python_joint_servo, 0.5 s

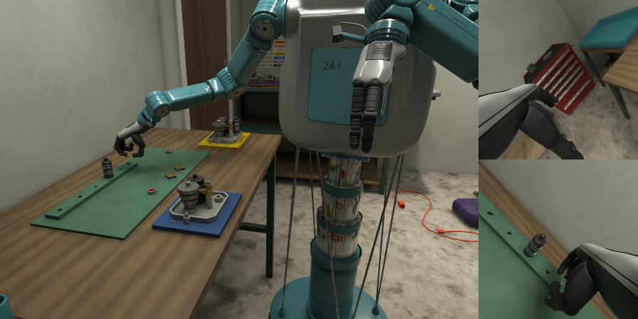R joints -32 34 41 94 13 -59 58, 187 -693 61, 1 -7 -100, 22 -97 7, 9, tips 18 29 106, 18 64 108, 6 44 74. L joints 63 18 -54 115 32 -111 63, 468 66 316, 0 0 -100, -100 0 0, 96, tips 15 12 123, 21 -106 124, 4 -106 125. Torso joints 419. Base. Camera 1014 95 471, -85 -38 -37, -40 91 -2
right.servo_j([-0.564, 0.593, 0.719, 1.648, 0.225, -1.037, 1.007])
right.gripper.move(0.009)
right.move_thumb(0.018, 0.029, 0.106)
right.move_index(0.018, 0.064, 0.108)
right.move_middle(0.006, 0.044, 0.074)
left.servo_j([1.104, 0.322, -0.947, 2.004, 0.551, -1.939, 1.101])
left.gripper.move(0.096)
left.move_thumb(0.015, 0.012, 0.123)
left.move_index(0.021, -0.106, 0.124)
left.move_middle(0.004, -0.106, 0.125)
torso.move(0.419)
base.move(0.000, 0.000, 0.000)

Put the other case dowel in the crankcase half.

right.servo_j([-0.605, 0.632, 0.801, 1.499, 0.324, -0.930, 0.928])
right.move_thumb(0.018, 0.030, 0.106)
right.move_index(0.018, 0.064, 0.107)
